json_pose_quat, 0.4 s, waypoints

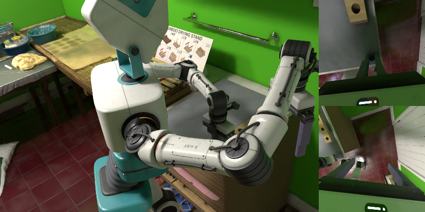R 439 -301 318, 0 0 -100, 0 -100 0, 128. L 359 0 26, 0 0 -100, 37 -93 0, 21. Base. Camera 1 -882 923, 13 82 -56, 96 -24 -13
{"right": {"position": [0.439, -0.301, 0.318], "rotation": [0.000, -1.000, 0.001, 0.000], "gripper": 0.128}, "left": {"position": [0.359, 0.000, 0.026], "rotation": [0.001, -0.982, -0.190, 0.000], "gripper": 0.021}, "base": [0.000, 0.000, 0.000]}

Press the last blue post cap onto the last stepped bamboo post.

{"right": {"position": [0.439, -0.301, 0.319]}, "left": {"position": [0.357, 0.006, 0.071], "rotation": [0.001, -0.982, -0.190, -0.001], "gripper": 0.000}}
